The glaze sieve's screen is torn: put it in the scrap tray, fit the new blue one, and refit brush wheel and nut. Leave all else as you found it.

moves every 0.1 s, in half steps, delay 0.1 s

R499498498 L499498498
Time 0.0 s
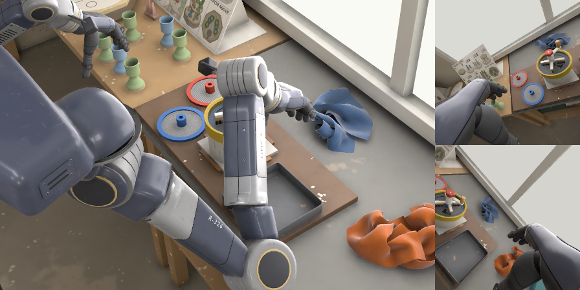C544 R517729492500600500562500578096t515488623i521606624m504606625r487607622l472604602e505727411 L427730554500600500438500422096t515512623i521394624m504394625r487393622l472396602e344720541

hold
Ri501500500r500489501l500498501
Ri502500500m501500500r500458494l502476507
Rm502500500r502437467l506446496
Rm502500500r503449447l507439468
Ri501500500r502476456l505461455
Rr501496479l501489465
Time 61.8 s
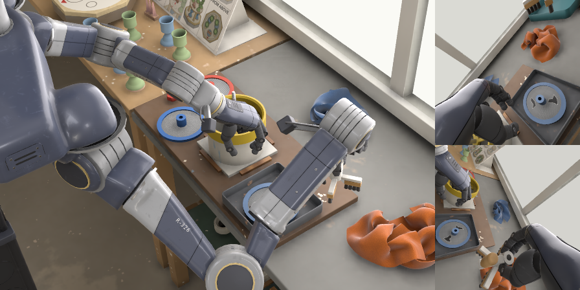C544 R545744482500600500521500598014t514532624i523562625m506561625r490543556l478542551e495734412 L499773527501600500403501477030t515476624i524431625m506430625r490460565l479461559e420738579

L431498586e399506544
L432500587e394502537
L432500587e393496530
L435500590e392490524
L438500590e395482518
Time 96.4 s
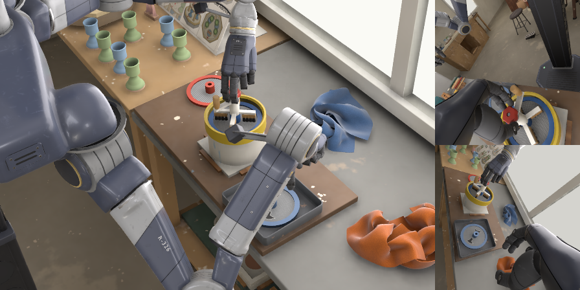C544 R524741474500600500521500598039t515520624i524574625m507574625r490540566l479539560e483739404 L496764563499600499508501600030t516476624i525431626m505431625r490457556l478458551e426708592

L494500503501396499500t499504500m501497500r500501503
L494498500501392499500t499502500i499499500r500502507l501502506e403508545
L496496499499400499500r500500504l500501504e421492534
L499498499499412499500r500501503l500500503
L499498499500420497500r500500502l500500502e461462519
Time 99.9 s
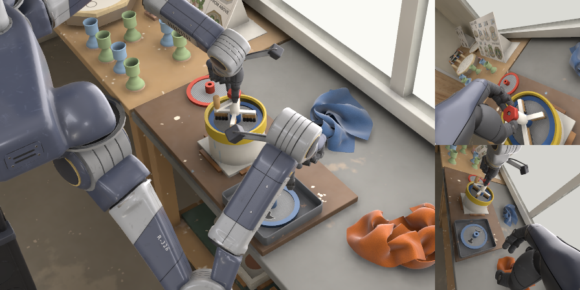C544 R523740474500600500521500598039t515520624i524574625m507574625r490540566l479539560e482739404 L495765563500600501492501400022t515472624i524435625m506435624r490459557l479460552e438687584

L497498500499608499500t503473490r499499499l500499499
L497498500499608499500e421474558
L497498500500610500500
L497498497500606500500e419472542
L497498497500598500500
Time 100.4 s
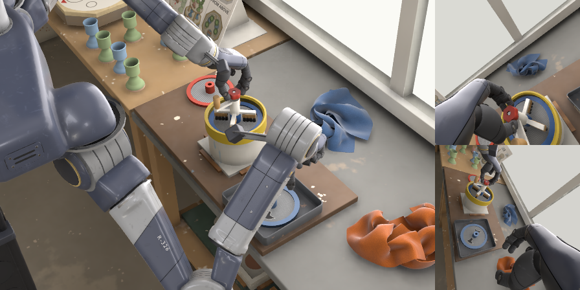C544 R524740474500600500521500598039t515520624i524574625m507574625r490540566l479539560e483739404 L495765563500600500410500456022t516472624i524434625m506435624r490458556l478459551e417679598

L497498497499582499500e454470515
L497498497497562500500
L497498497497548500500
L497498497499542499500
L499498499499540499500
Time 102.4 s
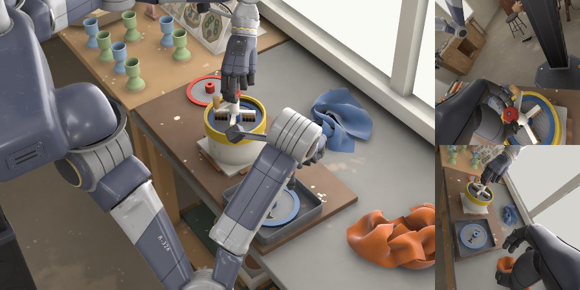C544 R524741474500600500521500598039t515520624i524574625m507574625r490540566l479539560e483739404 L496764563499600499524501597027t516475624i524433625m506434625r490458556l478459551e431706589

L496500502501458499500t500504500i500495500m500495500r500500501l501500501
L496500502501432499500i500497500r500500503l501501504e434514543
L496500502500410500500r500501503l501501503e416512548
L496498502499398499500r500502507l501501506e406504547
L496498502500400497500t499500500r500501505
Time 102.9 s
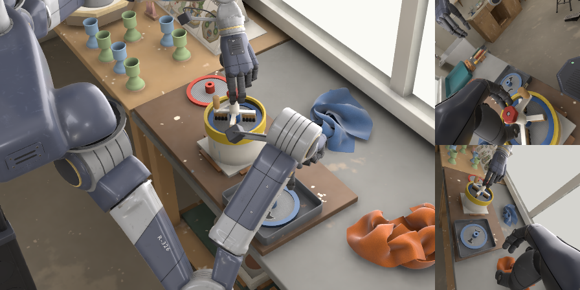C544 R523741474500600500521500598039t515520624i524574625m507574625r490540566l479539560e483739404 L495765563499600500467500595035t516479624i524428625m506429625r490459559l478460554e418708597

L497496500500406497500m500499501r500501504e435466530
L499498499500420497500r500500502l500500502
L497498497499432499500r500500502e481444512
L497498497500438500500
Re500500500 L497500497500438500500e501466501
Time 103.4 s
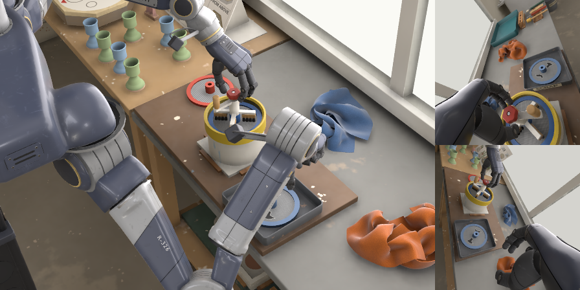C544 R523740474500600500521500598039t515520624i524574625m507574625r490540566l479539560e483739404 L495764563500600500410500544036t515479624i524428625m506428626r490460565l479461559e402699605

L497500497499438499500e504496498
L497498500499436499500
L500498500500434500500
L500498497500424500500
L499498499500412500500
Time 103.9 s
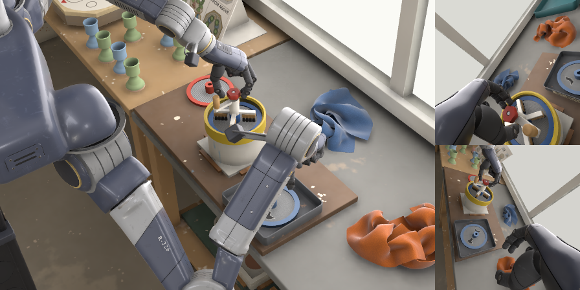C544 R523740474500600500521500598039t515520624i524574625m507574625r490540566l479539560e484739404 L495765563500600499403500477036t515479624i524428625m506428626r490460566l479461560e407697604

L500498500501402499500e576524466
L500500500501394499500
L500500500500390500500e597524440
L499500499500390503500
L499500499500390503500e583526429
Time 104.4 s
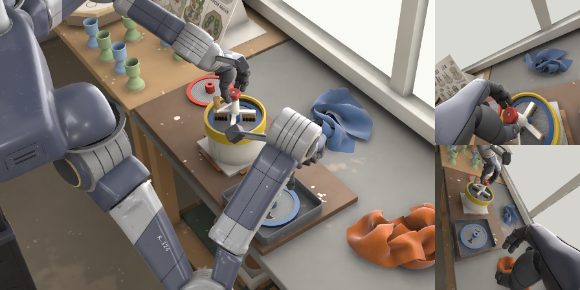C544 R524741474500600500521500598039t515520624i524574625m507574625r490540566l479539560e483739404 L496764563502600500465500406035t515479624i524428625m506428626r490460566l479461560e429705591

L494504497500390503500e576498431
L493502499500390503500e572464433
L496498502500390503500e559448437
L497498500500398500500t500495500i500505500m500506500e545456444
L497496500500414500500e536468451
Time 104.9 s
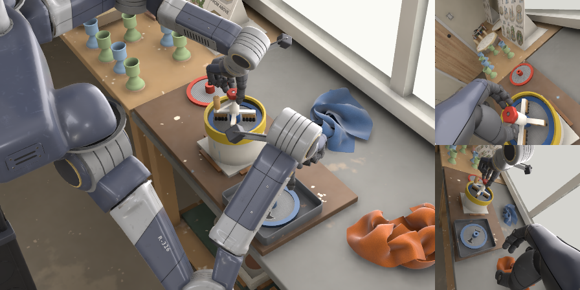C544 R524741474500600500521500598039t515520624i524574625m507574625r490540566l479539560e483739404 L496765563500600501562501422034t515478624i524429625m506429626r490460566l479461560e446697574

L497498500500440500500t500495500i500505500m500506500e522484466
L497498500499466499500t500496500i500505500m500505500
Lt500496500i500501500m500501499
L497500500500504500500t501495499i499503499m500505498
L497500500500534500500t502484496i499507498m499509496r500500498l500500498
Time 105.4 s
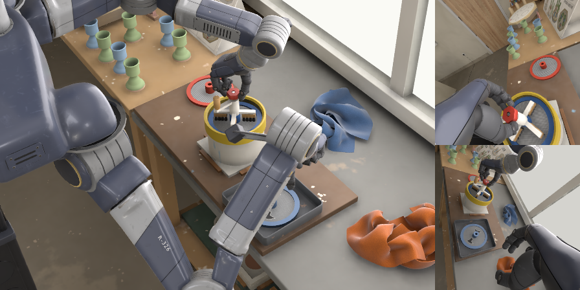C544 R523740474500600500521500598039t515520624i524574625m507574625r490540566l479539560e483739404 L496764563500600501583500444025t515474625i524434626m506432626r490460566l479461560e448695570

L496498499500574500500t503475491i498512496m499514494r500500497l501500497e486472525
L497498500500598500500t502473490i498514496m499515494
L497498500500606500500t501473490i498515495m500516494r500500497l501499497e467456543
L496498502500608500500r500500497
L496498502500610500500t500474490l500500498
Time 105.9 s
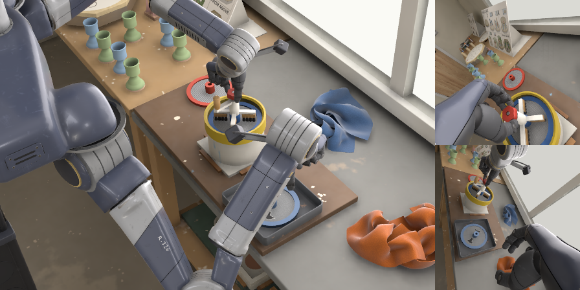C544 R523741474500600500521500598039t515520624i524574625m507574625r490540566l479539560e483740404 L496765563500600501508501400022t517471624i524435625m506434626r490460561l479460555e441686580

L497498500500610500500r500499497l500500498
L497498500500608500500t500474490i498512496m499514494l500500498e432472557
L497498500500608500500t500475491r500499497l500499498e424470555
L496498502500608500500e415470553
L496498502499602499500t500476492i498511497r500499498l500499498
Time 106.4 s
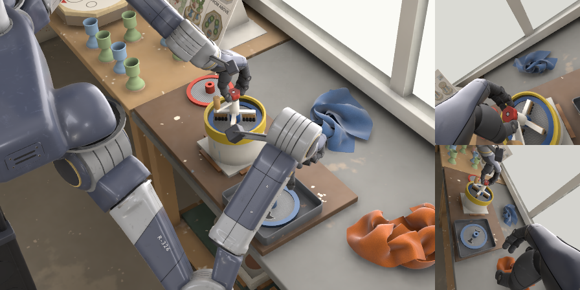C544 R523741474500600500521500598039t515520624i524574625m507574625r490540566l479539560e483739404 L495765563500600500424500435021t516472624i524436625m505434626r490459558l478460553e426680593

L496498502499588499500e438474527
L496498502500580500500m501513495r500499499l500499499
L497498500500566500500t500477492r500499499
L499498501499550499500
L499498501497540500500t500479493i498511497e490502505
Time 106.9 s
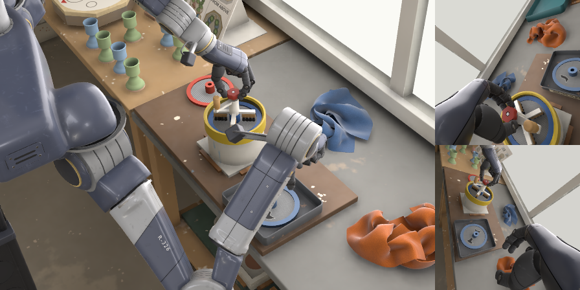C544 R524741474500600500521500598039t515520624i524574625m507574625r490540566l479539560e483739404 L495765563500600500400500510022t515472624i524436625m506434626r490457556l478458551e412670598

L499498501500538500500i498510497m499513495e477546522
L499498501500540500500t499480493m499512495e465584533
L499498501500540500500t498480494i498509497m500511496
L499498501500540500500t497481494e477586517
L499498501501532499500t496478493i499511497m500511496
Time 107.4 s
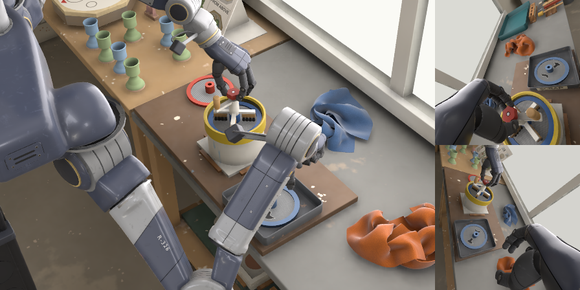C544 R523740474500600500521500598039t515520624i524574625m507574625r490540566l479539560e483739404 L495765563500600499410500544022t518472624i523435625m506435626r490457556l478458551e405688604

L497498500501516499500t496477492
L499498499500506500500t495476491i499512496m500511495
Lt494477492
hold
L497498500
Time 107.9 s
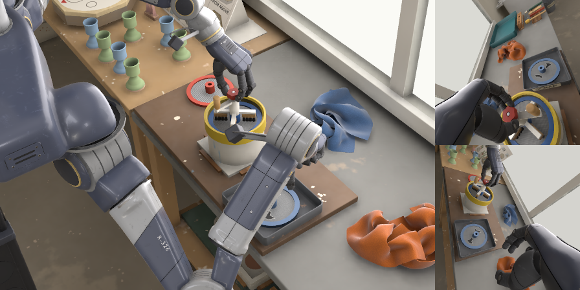C544 R523741474500600500521500598039t515520624i524574625m507574625r490540566l479539560e483739404 L495765563500600499414500551022t518472624i524436625m506435625r490457556l478458551e404692605

L497498500500506500500t495467486i497516494m500516493
L497498500500518500500t496464484i497518494m499518492
L497498500500528500500t496463483i497518493
L497498500500532500500
L497498500500532500500e517522493
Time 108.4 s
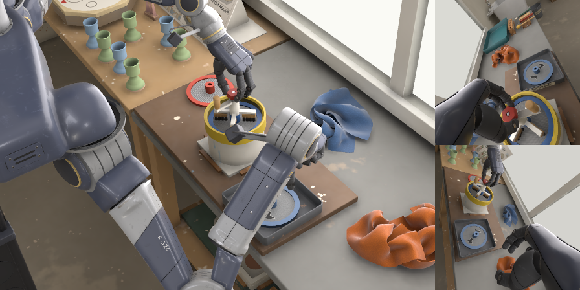C544 R523740474500600500521500598039t515520624i524574625m507574625r490540566l479539560e483739404 L495765563500600499424500565020t518471624i524435625m504435625r490457556l478458551e405698604

L500498500500530500500t495464483i497519493m501518491
L499498499500524500500
L497498500500514500500
Lt493464483m500518492
hold
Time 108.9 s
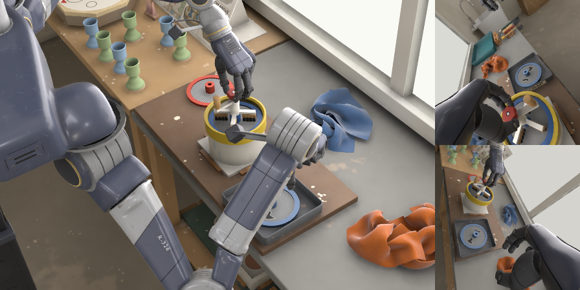C544 R524741474500600500521500598039t515520624i524574625m507574625r490540566l479539560e483739404 L495765563500600499435500576020t519471624i524435625m505435625r490457556l478458551e407700603

hold
L497498500501494499500t494479493i499511497m501510496
L497498500501488499500t500498500i500501500m501501500
L497498500500486500500t500501500i500499500m501499500
L497496500500488500500t500502500i500497500m500498500
L497486500500494500500t500503499i500496499m500497499e499486501
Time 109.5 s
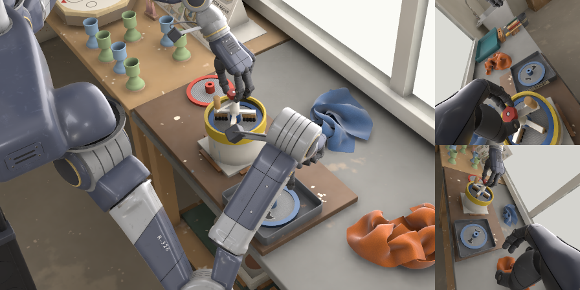C544 R523741474500600500521500598039t515520624i524574625m507574625r490540566l479539560e483739404 L495765563500600499428500570025t519473625i524433626m505433626r490457556l478458551e405699604

L497470500t499506500i500494500m500495500r500501502l500501501e501478501
L496450499500498500500t498505500m501495500r500501504l501502503e494470503
L492436500500496500500t497505500i500496500m501495500l501502506e490466505
L475432507500486500500t497511500i500490500m501489500r500501506l500500504e469452507
L454438512500476500500t498512500i500489500m501488500l500500503e445444510
